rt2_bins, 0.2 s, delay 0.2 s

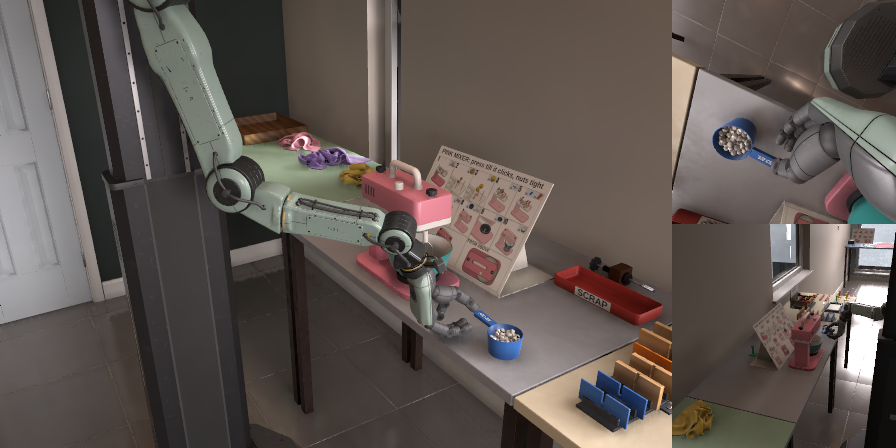R 417 478 853, 19 88 -44, -9 -43 -90, 23, tips 20 35 149, 31 77 150, 8 77 150, -13 48 80. Base. Camera 1277 -299 1549, -81 44 -39, 49 87 -3

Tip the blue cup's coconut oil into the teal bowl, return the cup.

0 130 138 127 128 128 128 204 128 128 128 128 128 128 128 128 128 128 128 128 128 128 128
